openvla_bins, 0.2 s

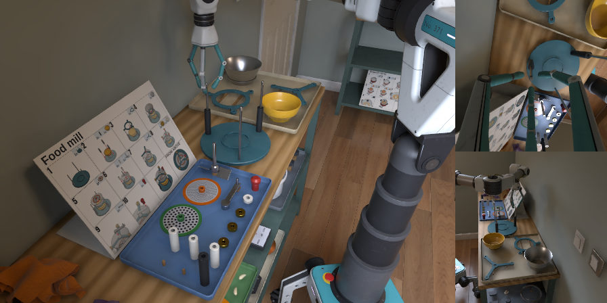R -70 -213 1117, -1 80 61, 80 37 -47, 36, tips 0 -24 199, 21 12 200, -21 12 199. Base. Camera 717, 1 -79 -61

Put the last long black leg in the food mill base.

129 140 97 128 126 127 52 128 128 128 128 128 128 128 128 128 128 128 128
